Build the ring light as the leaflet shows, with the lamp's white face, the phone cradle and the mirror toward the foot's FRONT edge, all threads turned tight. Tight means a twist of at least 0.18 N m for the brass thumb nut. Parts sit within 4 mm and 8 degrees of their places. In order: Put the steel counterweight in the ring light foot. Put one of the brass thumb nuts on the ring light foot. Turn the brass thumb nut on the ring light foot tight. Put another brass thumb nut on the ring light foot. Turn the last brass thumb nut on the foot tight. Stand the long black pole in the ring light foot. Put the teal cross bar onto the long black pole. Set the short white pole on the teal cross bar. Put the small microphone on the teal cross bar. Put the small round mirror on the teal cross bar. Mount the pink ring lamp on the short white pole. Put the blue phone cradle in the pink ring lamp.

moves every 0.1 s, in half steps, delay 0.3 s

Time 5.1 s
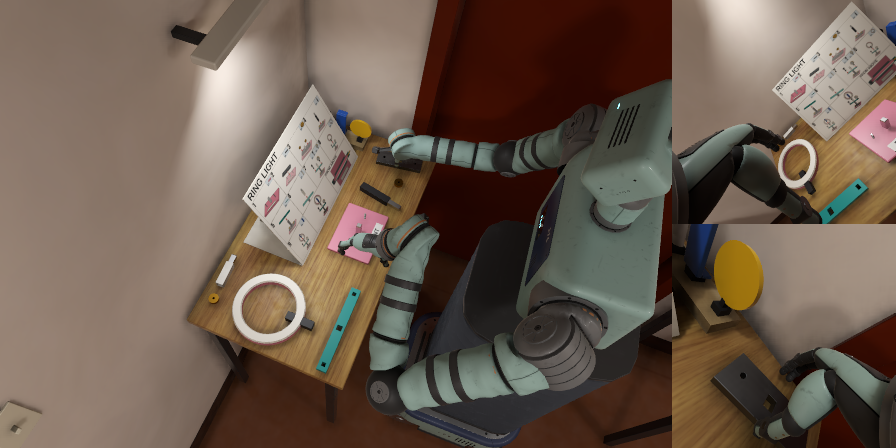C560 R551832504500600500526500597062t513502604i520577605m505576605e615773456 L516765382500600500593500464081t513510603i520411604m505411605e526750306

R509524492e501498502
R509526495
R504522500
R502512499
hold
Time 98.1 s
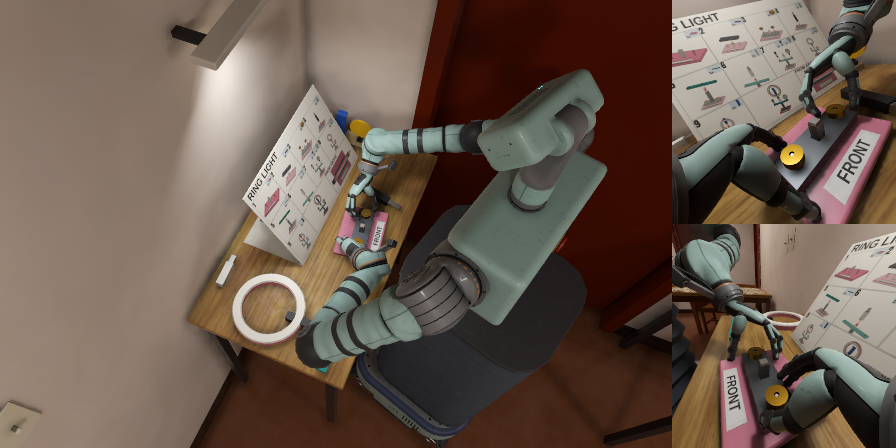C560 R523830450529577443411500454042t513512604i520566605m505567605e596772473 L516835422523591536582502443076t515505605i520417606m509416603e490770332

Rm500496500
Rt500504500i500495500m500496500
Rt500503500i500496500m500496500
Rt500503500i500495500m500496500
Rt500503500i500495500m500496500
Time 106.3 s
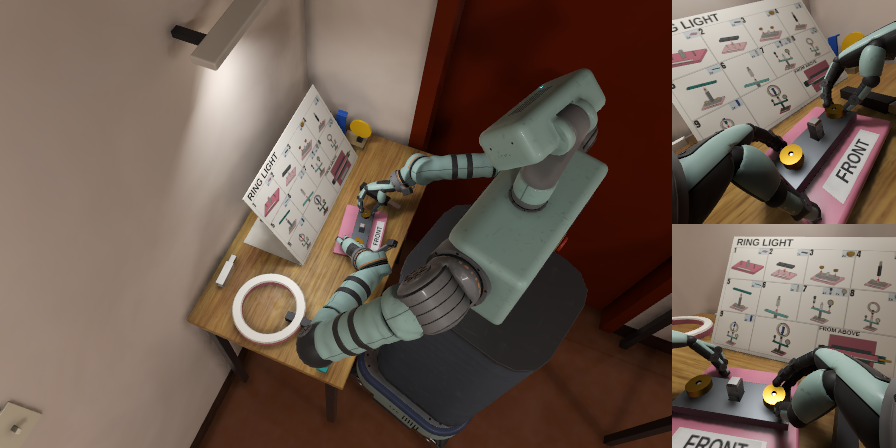C560 R524829450469577444413500549013t504528602i520553605m506556605e630782462 L516835422522591536582502443077t515505605i520417606m508415603e490770332

Rt506511497i498494498m500492497
Rt501501500i500499500m500499500
Rt500499500i500501500m500501500
Rt501498500i500502500m500502500
Rt501498500i500504500m500503500
Rt502498500i500504500m500503500
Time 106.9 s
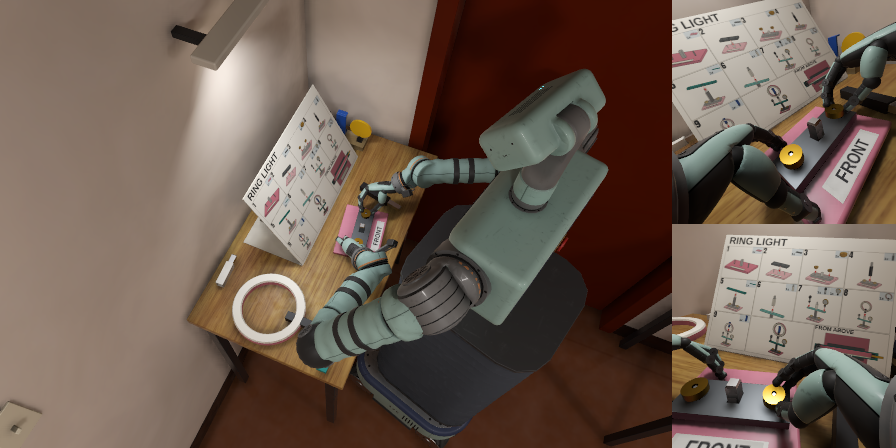C560 R524829450465577446416500554012t503529602i521553605m505556605e631784458 L516835422522591536582502443077t515505605i520417606m508415603e490770333

Rt505490502i500511501m500508500
Rt509485503i500515501m500508500
Rt511484502i499513500
Rt507491501i499505500
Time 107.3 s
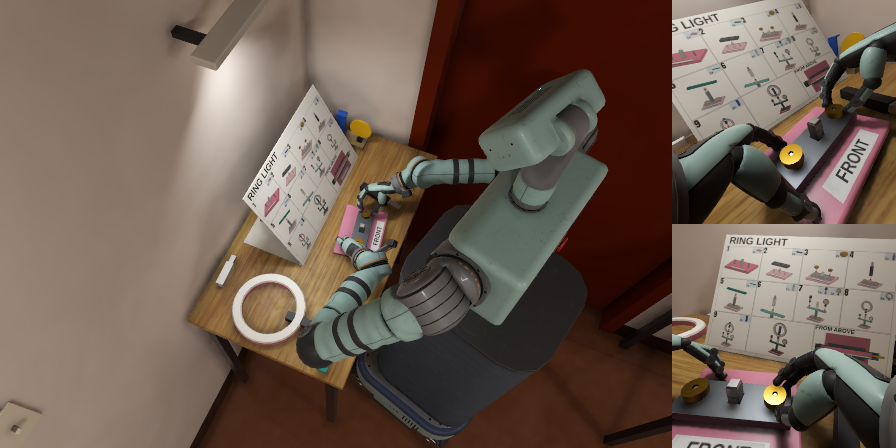C560 R524830450465577446416500554018t502526601i521554604m505558605e631784457 L516835422523591536582502443077t515505605i520417606m509415603e490770333

Rt503498501i500499500
Ri500498500
hold
Rt500501500
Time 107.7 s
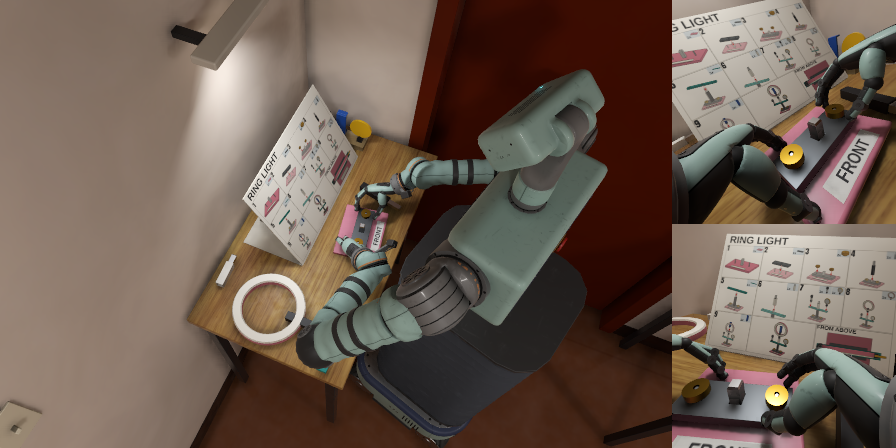C560 R524830450465577446416500554044t512511604i520568605m505566605e631784457 L516835422523591536582502443077t515505605i520417606m509415603e490770332

R496498499500484500500
R494498498500452500500e457446612
R493502505499428499500e427422633
R494502513500420497500e410438589
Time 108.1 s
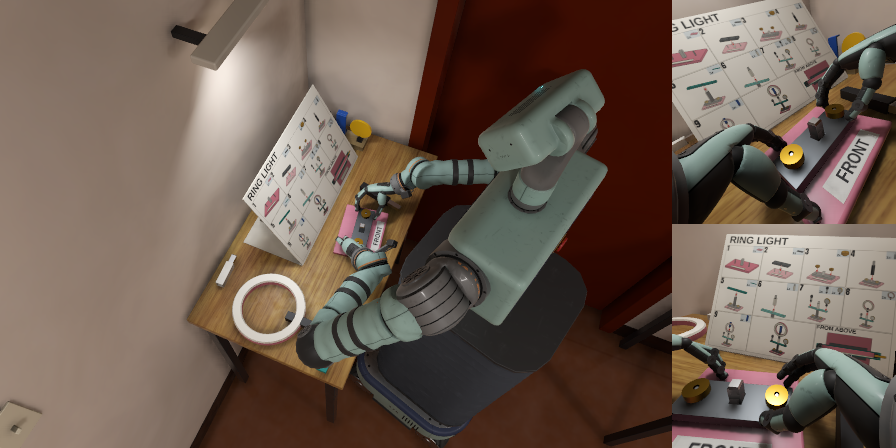C560 R524830450465577446416500554042t512512605i520566605m505566605e631784457 L516835422523591536582502443077t515505605i520417606m509415603e490770332

R491496510501414499500e400466534
R489494501500410500500e384480504
R490494496497414500500e376478492
R493494496497446500500
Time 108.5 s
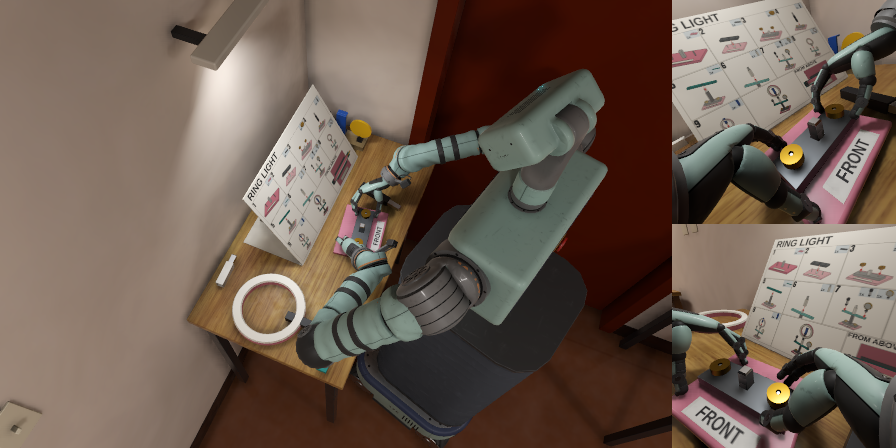C560 R524831449489577437402500518042t512512605i520566605m505567605e617772478 L516835422523591536582502443077t515505605i520417606m509415603e490770332

R499496499500480500500
hold
Rm501498500
R500498500t500503500i500498500m501497500
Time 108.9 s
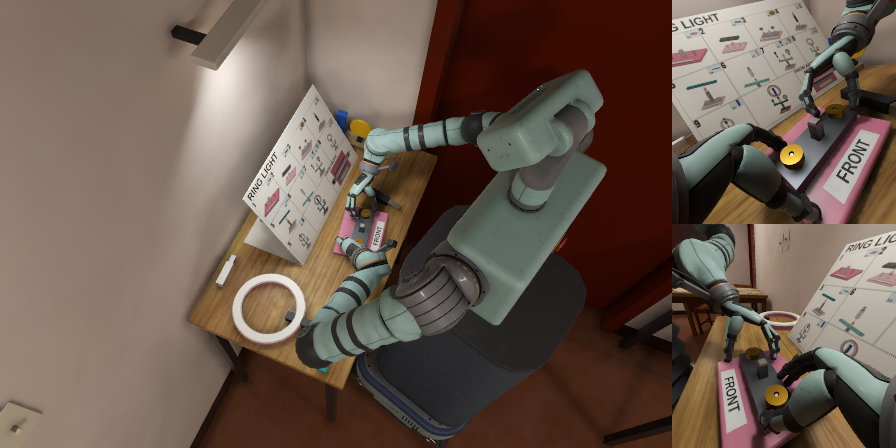C560 R523830450528576442410500456042t512512605i520566605m505568605e595768477 L516835422523591536582502443077t515506604i520417606m509415603e490770332

Rt500505500i500495500m500495500
Rm500495500
Rt500505500i500496500m500495500
Rt500505500i500496500m500495500
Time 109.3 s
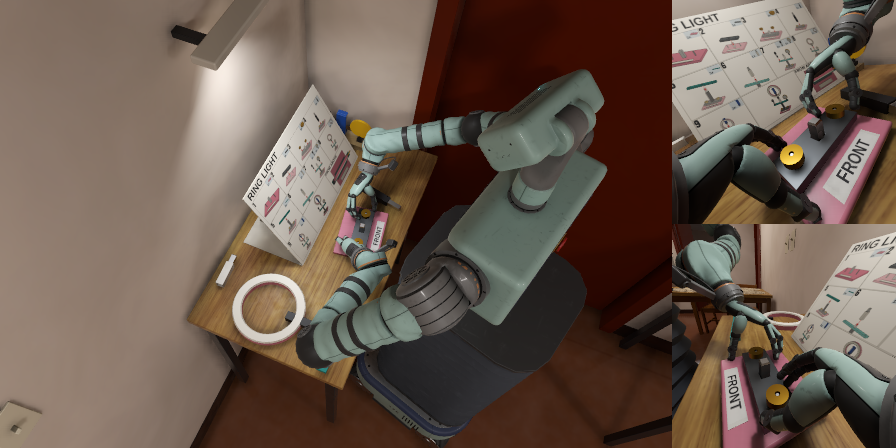C560 R523830450529577443411500454041t512512605i520566605m505566605e595768477 L516835422523591536582502443077t515505605i520417606m509415603e490770332

Ri500496500m500495500
Rt500504500i500496500m500495500
Rt500505500i500496500m500495500
Rt500500499i500496500m500500499
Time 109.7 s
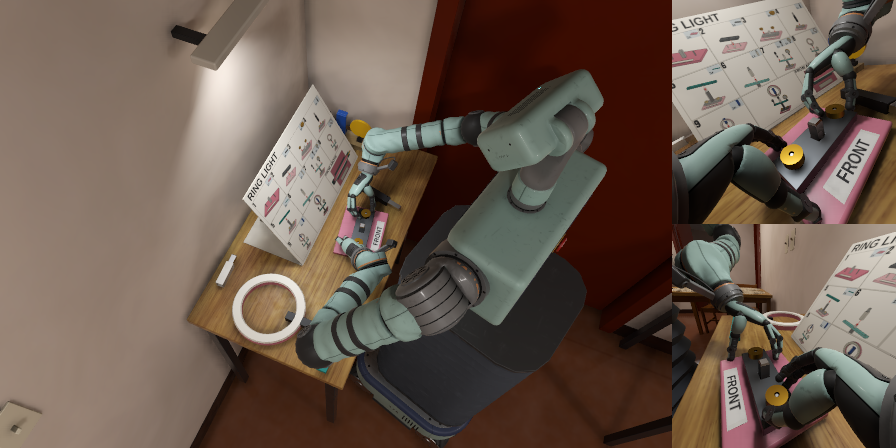C560 R523830450529577443411500454030t513518605i520561605m506560605e595768477 L516835422523591536582502443077t515505605i520417606m509415603e490770332

Ri500496500m500500499
Ri500498500
Rt501512497i499497499m500493498
Rt502521495i499493498m499489497
Rt502519495m499490497
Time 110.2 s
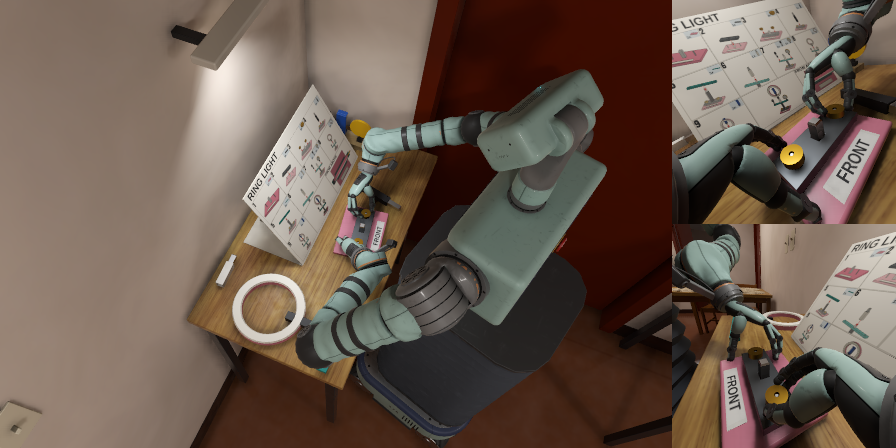C560 R523830450529577443411500454024t513520604i520556605m506558605e595768477 L516835422523591536582502443077t515505605i520417606m509415603e490770332

Rt502520494i499491497m499489496
Rt502522493i498490497m500488495
Rt502525491i498490496m500486494
Rt503527490i498490497m499485494
Rt503528489i499493498
R500500500500506500500
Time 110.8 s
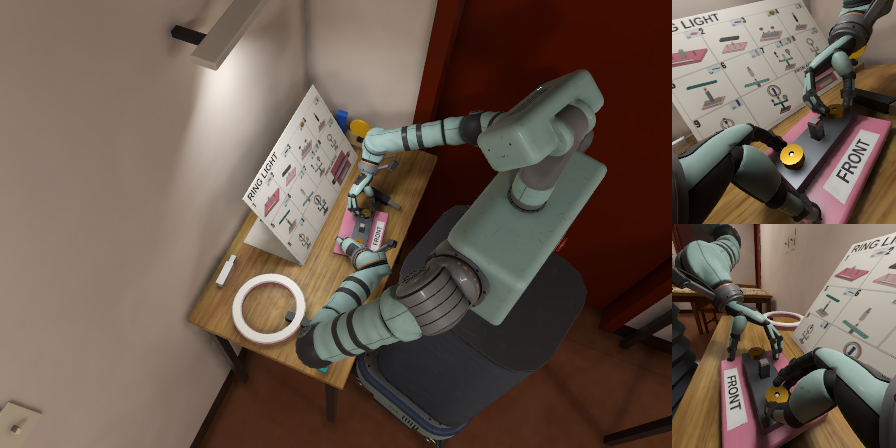C560 R523830450529577443411500454019t513522604i520552604m506556605e595768477 L516835422523591536582502443077t515505605i520417606m509415603e490770332

R503502503501538499500
R506502502501574499500
R509502502501590499500
R509504502500590500500
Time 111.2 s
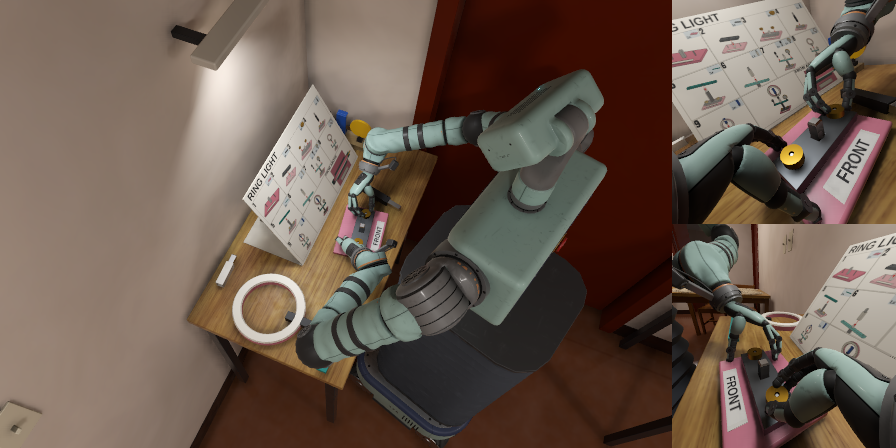C560 R523830450528577442410499456018t512523604i520551604m504556605e596768478 L516835422523591536582502443077t515505605i520417606m509415603e490770332

R505502497499582501500t509525491m500483492e587530465
R502500489497574503500t510523491i497491496e583572395
R501500493499562501500e563578369
R500502497499536501500t511522492m500486494
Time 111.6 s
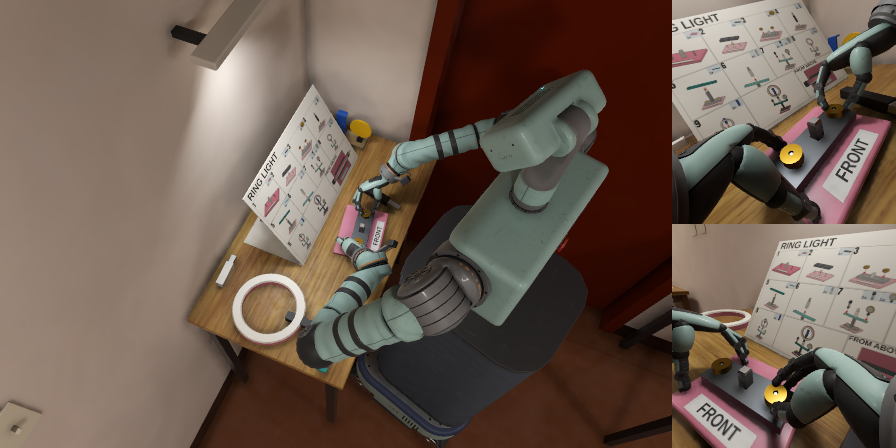C560 R524830450487577438402500521015t506527603i521552605m504557606e618770480 L516835422523591536582502443076t515505605i520417606m509414603e490770333

hold
R494502495500504500500
hold
hold
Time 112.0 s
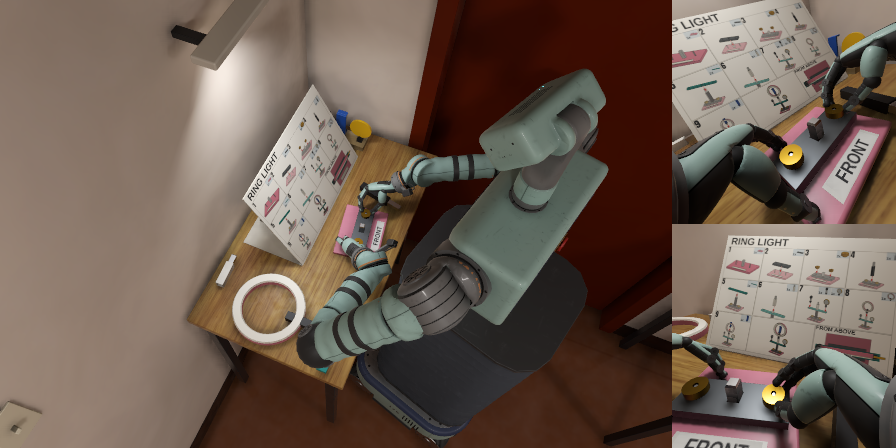C560 R524829451466577446415500552012t505529602i521553605m505555605e631782462 L516835422522591536582502443077t514505605i520417606m508415603e490770333

Rt507512497i498494498m500492497
Rt501502500i500499500m500498500
Rt500499500i500501500m500501500
Rt500499500i500502500m500502500
Rt501498500i500503500m500503500
Rt501498500i500504500m500503500
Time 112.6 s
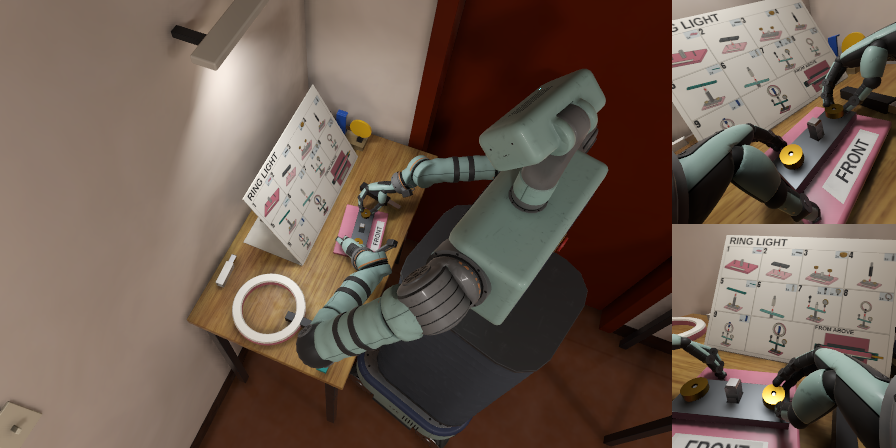C560 R524829451465577446416499554013t504529602i521553605m505556605e631783460 L516835422522591536582502443077t515505605i520417606m508415603e490770333

Rt505490502i500510501m500508500
Rt508485503i500515501m500508500
Rt510484503i500515501m500506500
Rt507492501i499506500
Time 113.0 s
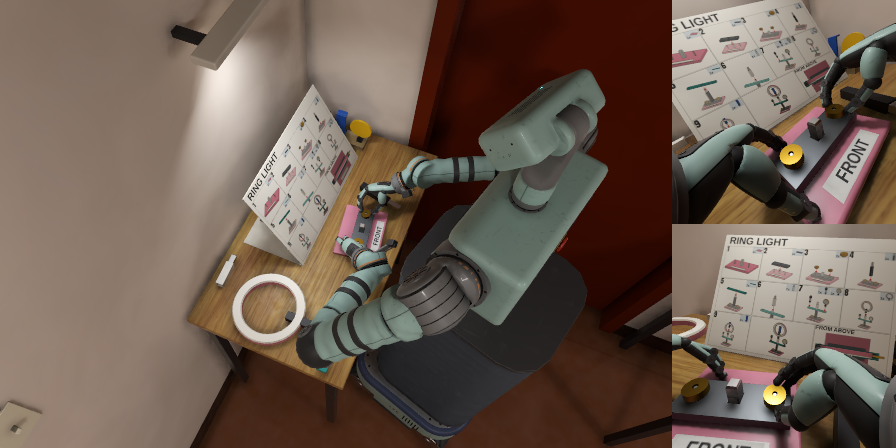C560 R524830450465577446416500554018t502526601i521554604m505559605e631783460 L516835422523591536582502443077t515505605i520417606m509415603e490770333

Rt504498500i499500500
Ri500497500
hold
hold
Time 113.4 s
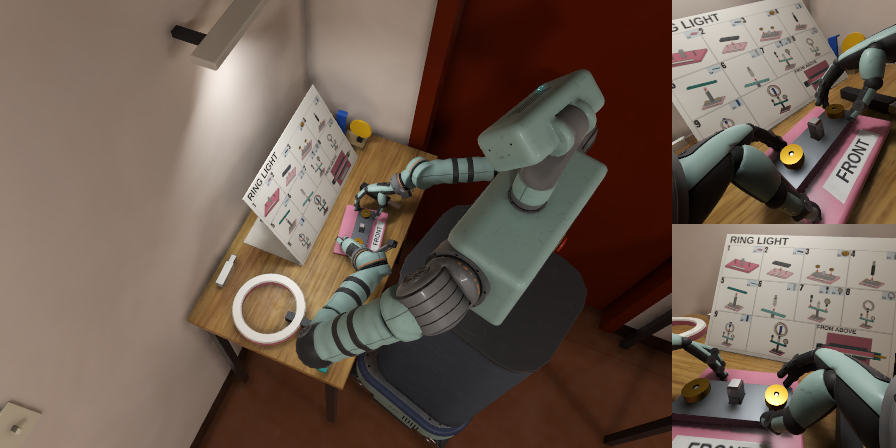C560 R524830450465577446416500554043t512511604i520569605m505566605e631783460 L516835422523591536582502443077t515505605i520417606m509415603e490770332

Ri500499500
hold
R500490500 L501506499
R500466500 L501486499e489490503
R503450511 L500460500e482482502
R509448535 L500436500t499501500i500499500e479478497
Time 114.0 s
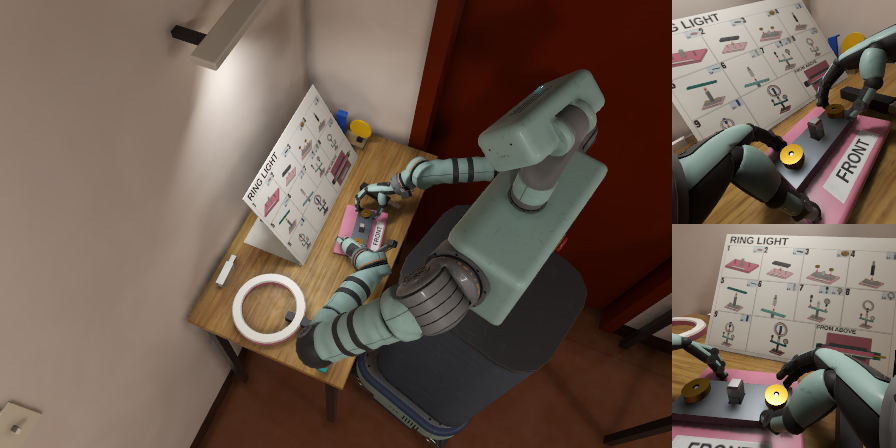C560 R524830450465577446416500554041t513512604i520566605m505566605e631783460 L516835422523591536582502443076t515505605i520417606m509415603e490770333

R516454560 L503436497e481480497
R523464574 L504464498
R521474570
R512486540 L500496500
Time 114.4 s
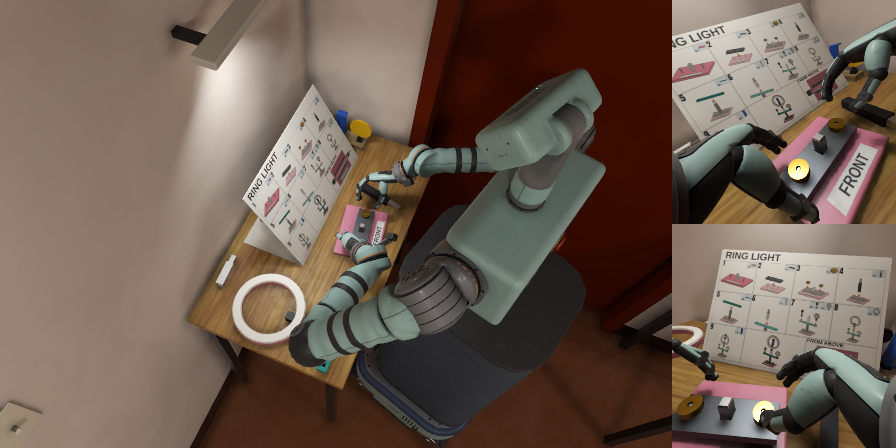C560 R525820455465577446416500554041t513512604i520566605m505566605e633781463 L516826422524591535582500443076t513505605i520417606m506417605e487767332

hold
R500498497
hold
hold
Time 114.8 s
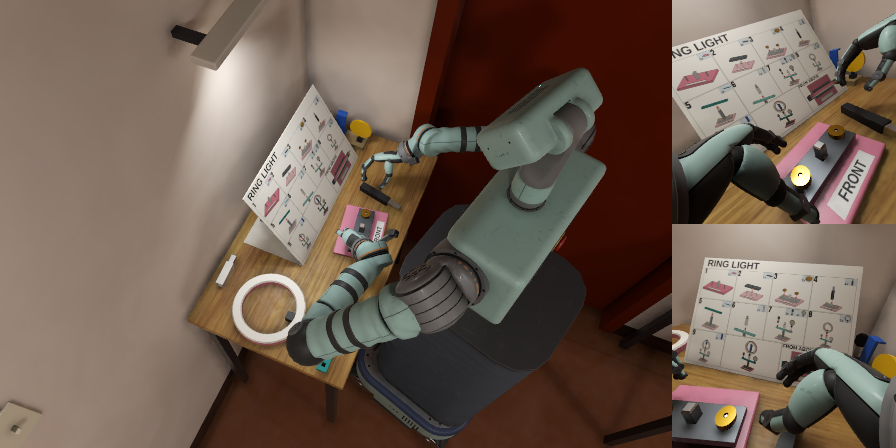C560 R528816467465577446416500554041t513512604i520566605m505566605e636773474 L516823422524591534582500442077t513506605i520416606m506417605e486766332

hold
hold
R501498496
R501498496 L501498499
hold
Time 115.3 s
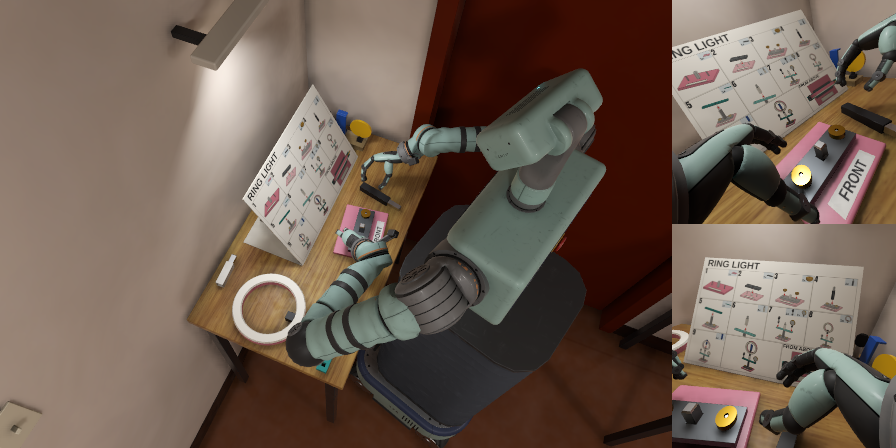C560 R528816467465577446416500554041t513512604i520566605m505566605e636773474 L516823422524591534582500442077t513505605i520416606m506417605e486766332

hold
B497501503
B487505514
B473510529
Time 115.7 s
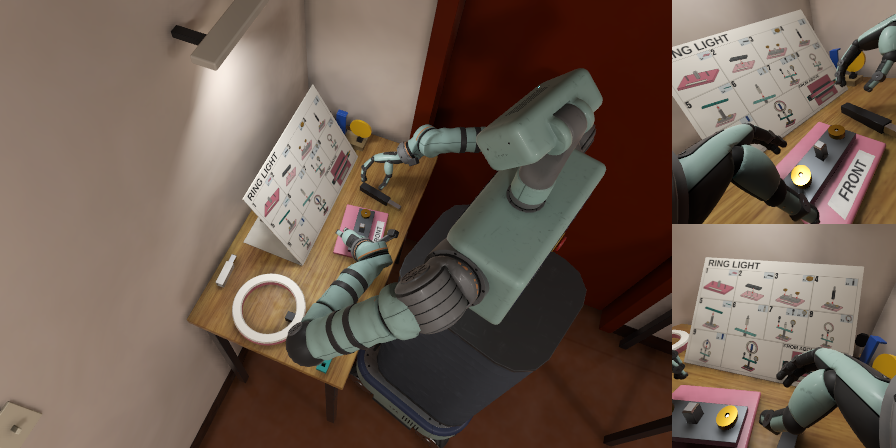C560 R528816467465577446416500554041t513512604i520566605m505566605e636773474 L516823422524591534582500442077t513505605i520416606m506417605e486766332

B462514540
B458516543
B464514537
B478508523
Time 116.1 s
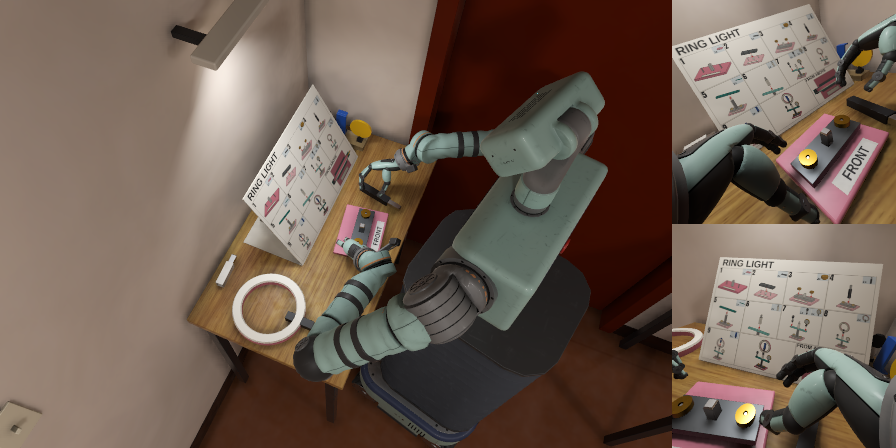C560 R526817457469576444413500549041t513512604i520566605m505566605e635774470 L517823412522591535585499448077t513505605i520416606m506417605e491766322

hold
hold
hold
hold
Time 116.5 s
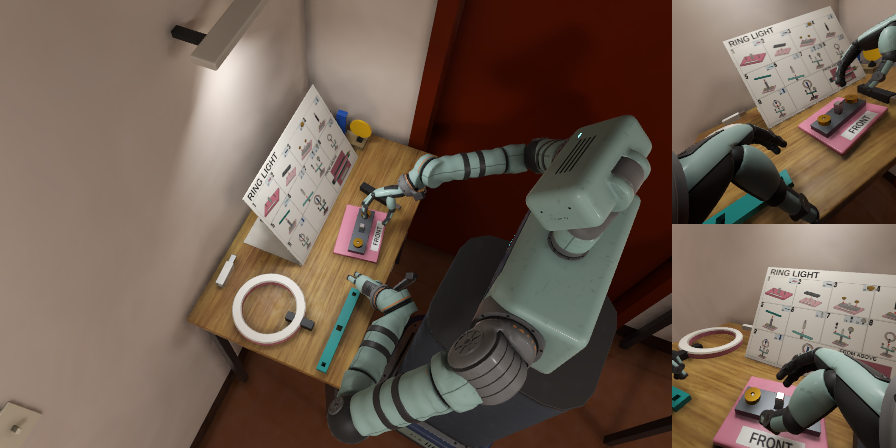C560 R529814435473577442409499540041t513512604i520566605m505566605e633773461 L524822389518590539590501456077t513505605i520416606m506417605e506766299

hold
hold
hold
hold
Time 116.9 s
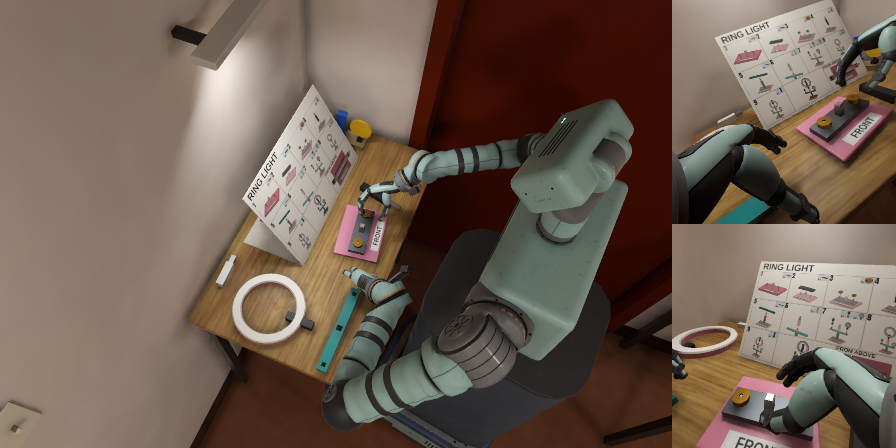C560 R526817440474576441409500541041t513512604i520566605m505566605e633773462 L521823394519591537590500455077t513505605i520416606m506417605e505766299

hold
hold
R503498503510488502500t500502500i500499500m500499499
R506498508519476505500t500507500i499496500m500496499
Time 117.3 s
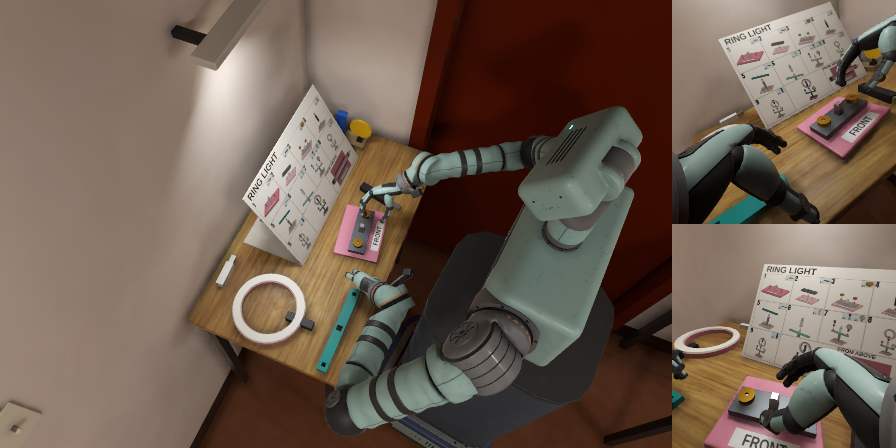C560 R527816438474577441409500541041t513512604i520566605m505566605e633773462 L522823392519591538590500455077t513505605i520416606m506417605e506766299

R506498511521474506500t500503500i500499500m500498500
R505500512521474506500t500500501m500500501
R502500512522472505500t500498500
R502500512522472505500m500501500
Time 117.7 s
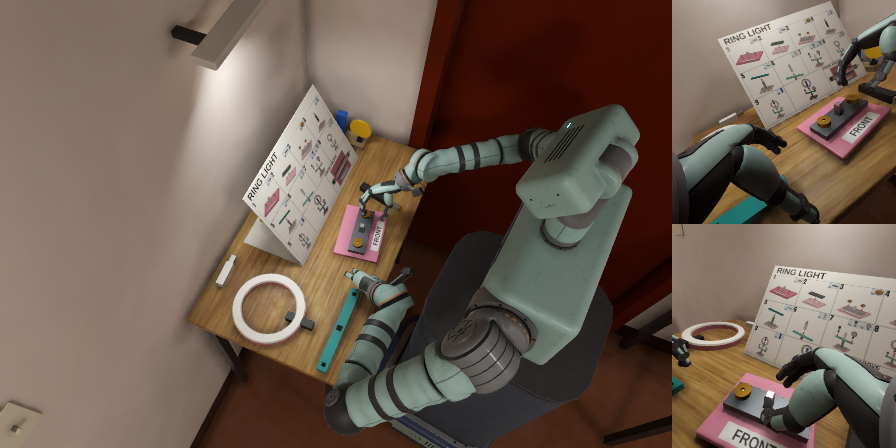C560 R528817440478581446405494530036t513516604i520564605m505564605e632771465 L522823392519591538590500455077t513505605i520416606m506417605e506766299

R505500512522472505500t500499500
R505498509521472506500
R505500509521474506500
R505500509522474505500
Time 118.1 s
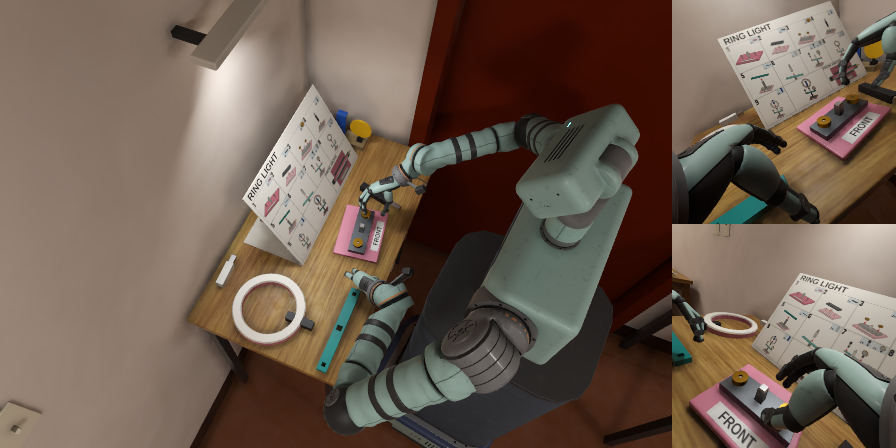C560 R528818443485589456401487508037t513515604i520564605m505564605e628765471 L522823393519591538590500455077t513505605i520416606m506417605e506766299

R506500511522472505500
R506500511522472505500
R505500509521474506500
R505500509521474506500
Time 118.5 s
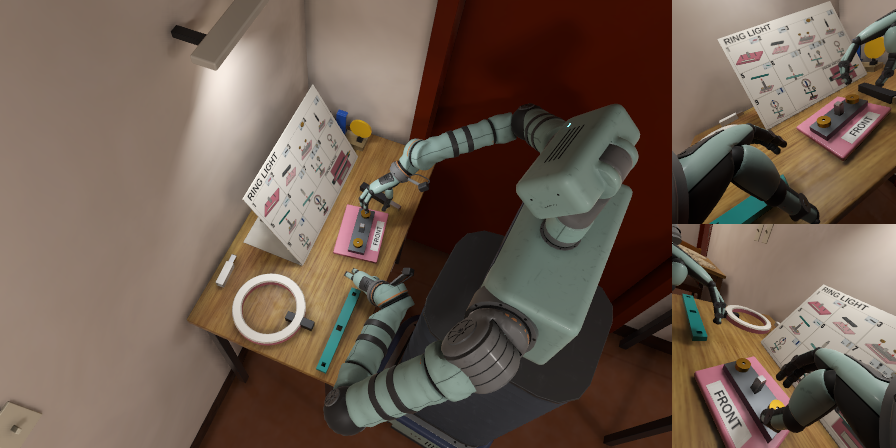C560 R529818446488594467402483488038t513514605i520564605m505565605e626760475 L522823392519591538590500455077t513505605i520416606m506417605e506766299

R506500511522472505500
R506502513522472505500
R507502515522474505500
R507504518521474506500
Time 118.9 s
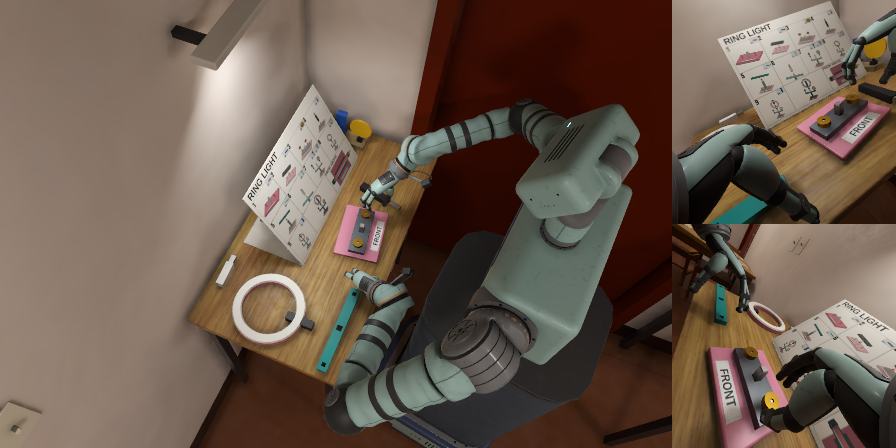C560 R530819449489598483409483462038t513514605i520564605m505565605e624757477 L522823392519591538590500455077t513505605i520416606m506417605e506766299

R509506524521472506500
R513506528522472505500
R515508534524474506500
R515512540522474505500
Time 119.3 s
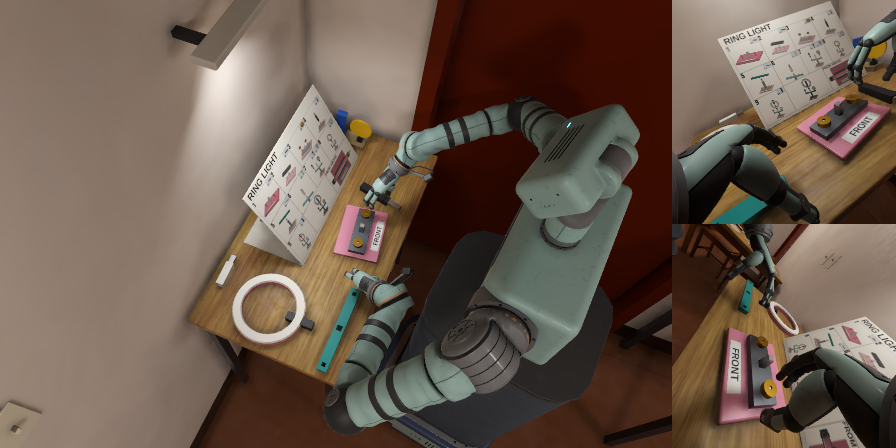C560 R532821454487599496420487442038t513514605i520564605m505565605e623756479 L522823392519591538590500455077t513505605i520416606m506417605e506766299

R514516538519476505500
R509520536517480504500
R505530527513486503500
R500534518507492502500
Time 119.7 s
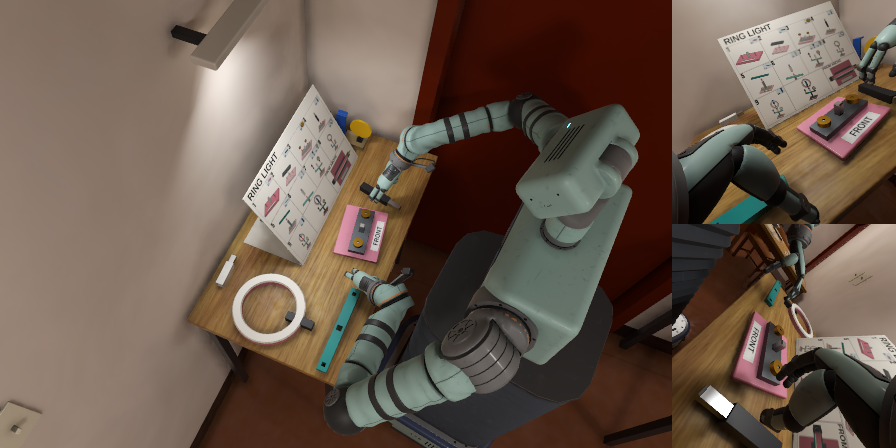C560 R534823462482598510434496425038t513514605i520564605m505565605e623754479 L522823392519591538590500455077t513505605i520416606m506417605e506766299

R499522508
hold
hold
R500496497
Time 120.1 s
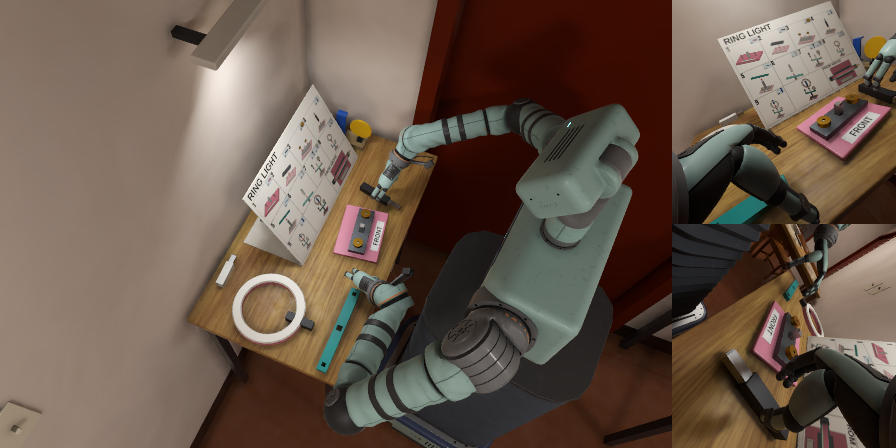C560 R535830468479597515441500419038t513514605i520564605m505565605e622757477 L522823392519591538590500455077t513505605i520416606m506417605e506766299

hold
hold
R499496498
hold
hold
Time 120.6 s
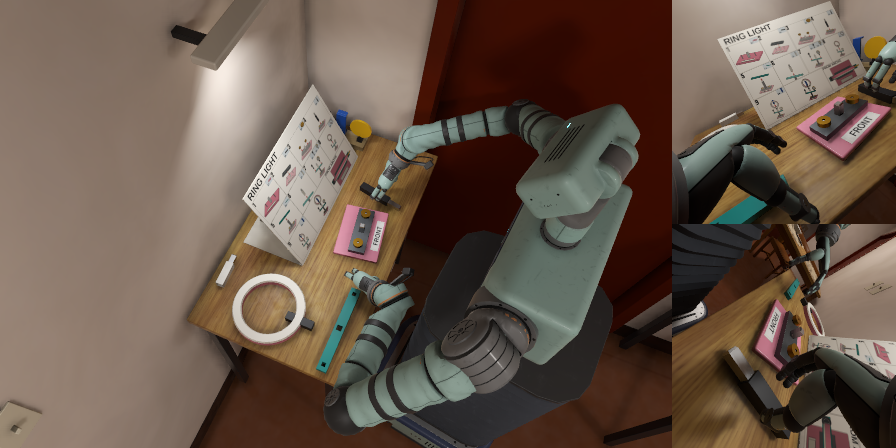C560 R535831468479597515441500419038t513514605i520564605m505565605e621758477 L522823392519591538590500455077t513505605i520416606m506417605e506766299

R502496499
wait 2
R499510498
R497526500
R496528501
R496520501
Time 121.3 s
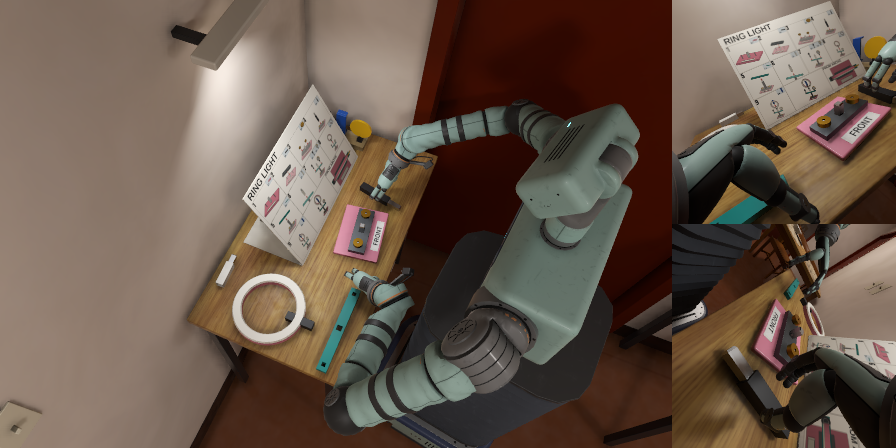C560 R535831468479597515441500419038t513514605i520564605m505565605e621758477 L522823392519591538590500455077t513505605i520416606m506417605e506766299

R497510500
hold
hold
hold
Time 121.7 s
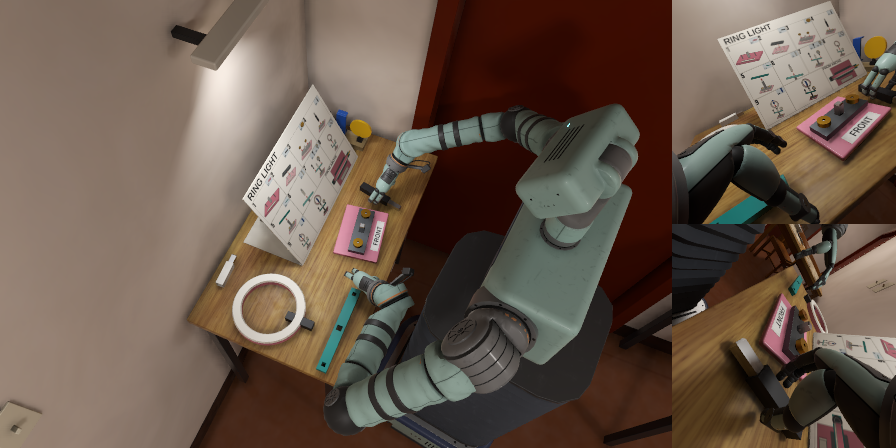C560 R533836469479597515441500419038t513514605i520564605m505565605e619761474 L522823392519591538590500455077t513505605i520416606m506417605e506766299

Rt500505500i500495500m500495500
hold
Rt500505500i500495500m500495500
Rt500505500i500495500m500495500
Rt500504500i500495500m500495500
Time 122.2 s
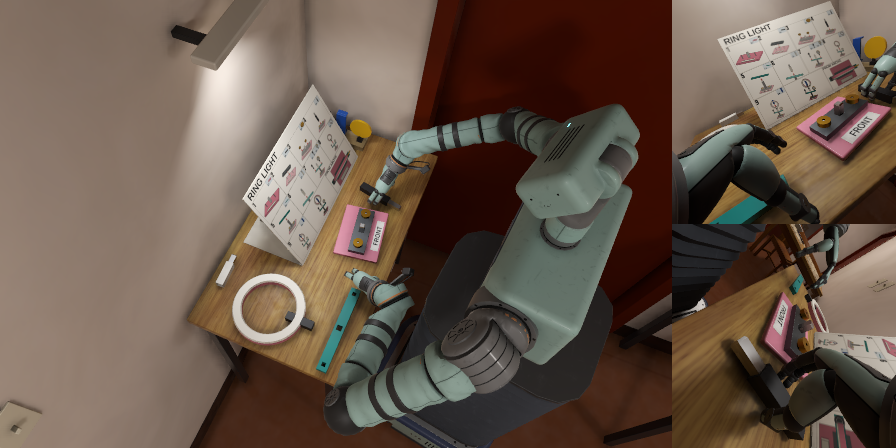C560 R533837469479597515441500419037t513514605i520564605m505564605e618762474 L522823392519591538590500455077t513505605i520416606m506417605e506766299

Rt500504500i500495500m500495500
Rt500505500i500495500m500495500
Rt500505500i500495500m500495500
Rt500501500i500498500m500499500
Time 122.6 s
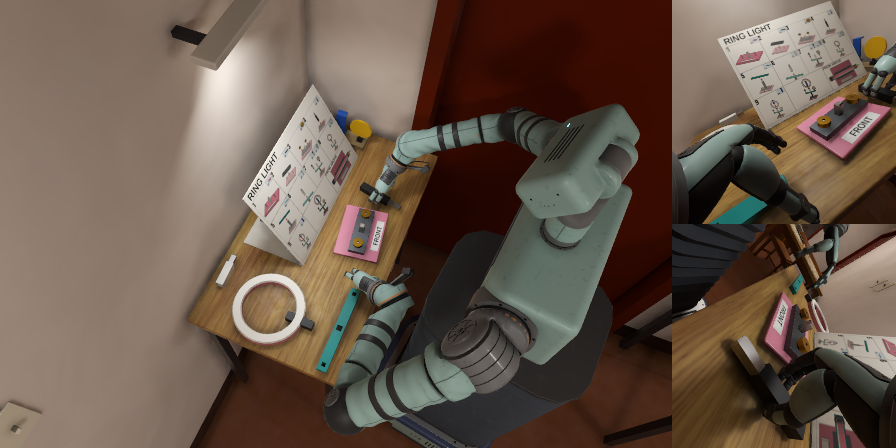C560 R533837469479597515441500419026t513520605i520558605m505558605e618762474 L522823392519591538590500455077t513505605i520416606m506417605e506766299

Rt501509497i499496498m500496498
Rt502518494i498493497m499493496
Rt502524491i498490496m499490495
hold
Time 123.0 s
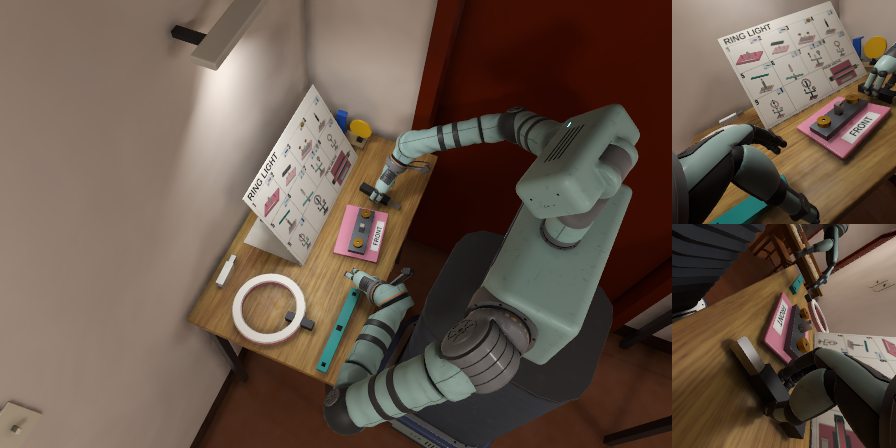C560 R533837469479597515441500419019t513522605i521553606m505554606e618762474 L522823392519591538590500455077t513505605i520416606m506417605e506766299

Ri499488496m500490496
hold
hold
hold
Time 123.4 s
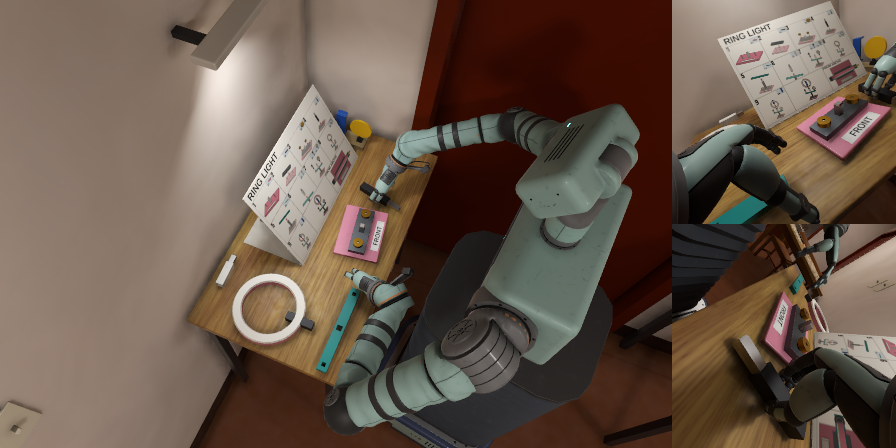C560 R533837469479597515441500419017t513524604i520553605m505553605e618762474 L522823393519591538590500455077t513505605i520416606m506417605e506766299

R500476497499502498500
R499454496495504497500
R495452491485508494500
R493462485476514494500
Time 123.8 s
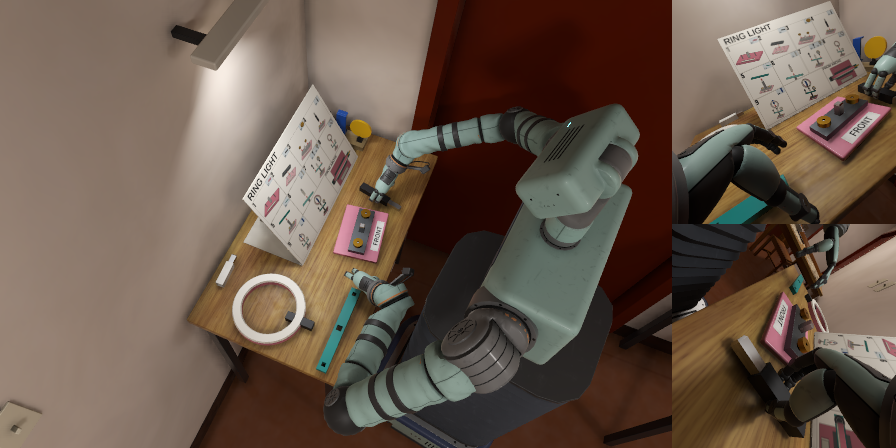C560 R533837469479597515441500419016t513524604i521553605m506554605e618762474 L522823392519591538590500455077t513505605i520416606m506417605e506766299

R490466482472518492500
R489466481468518490500
R489466481468518490500
R492468481470518489500
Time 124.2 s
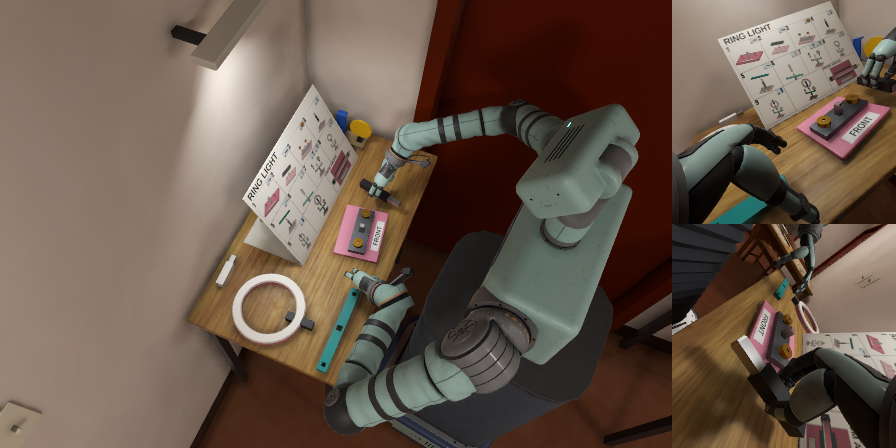C560 R533829467483598508437496423016t513524604i521553605m506554605e619758477 L522823392519591538590500455077t513505605i520416606m506417605e506766299

R492470481468518490500
R492470481470518492500
R492470481470518492500
R492472481471518490500
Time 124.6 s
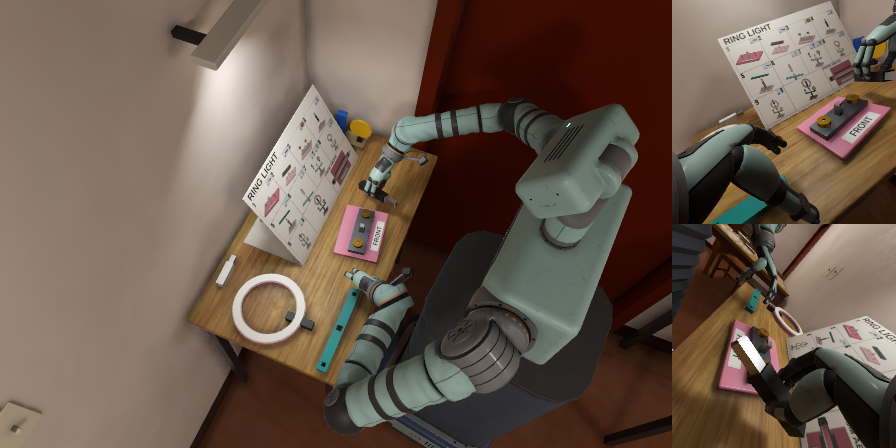C560 R530822462491598485425483437016t513524604i521553605m506554605e617756478 L522823392519591538590500455077t513505605i520416606m506417605e506766299

R492474481470518489500
R492476481468518490500
R492480481470518492500
R492482481470518492500
